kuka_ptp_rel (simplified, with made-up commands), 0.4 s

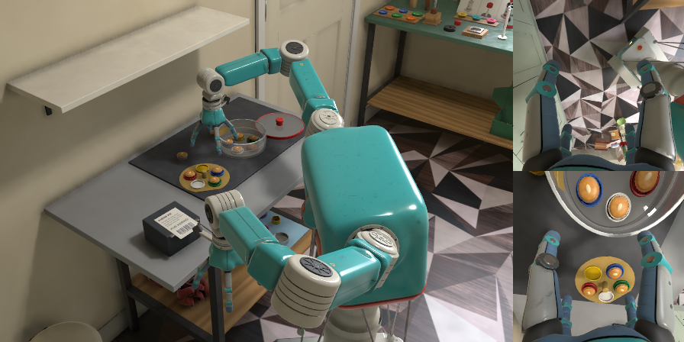R joints 106 104 -95 112 106 -85 -74, 397 -462 98, 0 -1 -100, -20 98 -1, 126, tips 0 -73 123, 73 0 123, 0 73 123, -73 0 123. L joints 124 77 -94 126 -62 81 -21, 371 227 146, 1 0 -100, 0 -100 0, 126, tips 0 73 123, 73 0 123, 0 -73 123, -73 0 123. Torso joints 258. Base. Camera 369 1126 1081, -6 -82 -57, -100 7 0

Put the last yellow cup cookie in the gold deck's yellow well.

R: PTP_REL {A1 -0.30, A2 0.45, A3 0.02, A4 -0.92, A5 -0.02, A6 -0.20, A7 -0.88}
R: GRIP(103.4)
R: SET_thumb({thumb_x 0.0, thumb_y 14.8, thumb_z -0.6})
R: SET_index({index_x -15.4, index_y 0.0, index_z -0.2})
R: SET_middle({middle_x 0.0, middle_y -15.5, middle_z -0.6})
R: SET_ring({ring_x 15.5, ring_y 0.0, ring_z -0.6})
